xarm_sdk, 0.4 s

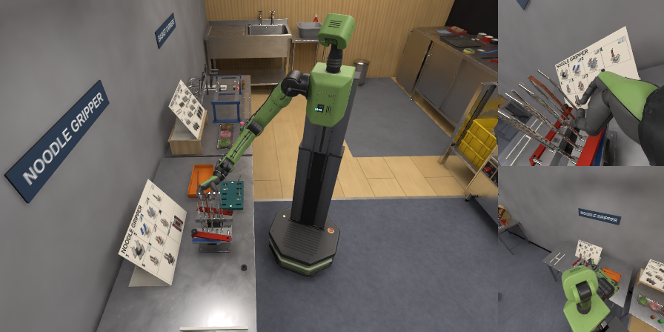R 564 -422 984, 80 43 -41, 48 -88 3, 3, tips 17 34 106, 18 60 108, 6 44 74, -10 40 66. Base. Camera 1303 133 1973, -70 -31 -65, -39 92 -2
arm.set_servo_cartesian([564.1, -422.1, 984.0, 175.9, -65.4, 32.4])
arm.set_gripper_position(28)
arm.move_thumb(17.3, 33.9, 105.9)
arm.move_index(18.3, 60.0, 107.5)
arm.move_middle(6.3, 44.1, 74.2)
arm.move_ring(-9.8, 40.2, 66.1)
base.move(0.0, 0.0, 0.0)

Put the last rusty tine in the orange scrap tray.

arm.set_servo_cartesian([564.5, -417.3, 974.2, 179.6, -64.7, 27.9])
arm.set_gripper_position(27)
arm.move_thumb(17.3, 33.6, 105.8)
arm.move_index(18.2, 60.2, 107.6)
arm.move_middle(6.3, 44.1, 74.3)
arm.move_ring(-9.7, 40.2, 66.2)
base.move(0.1, 0.0, 0.0)
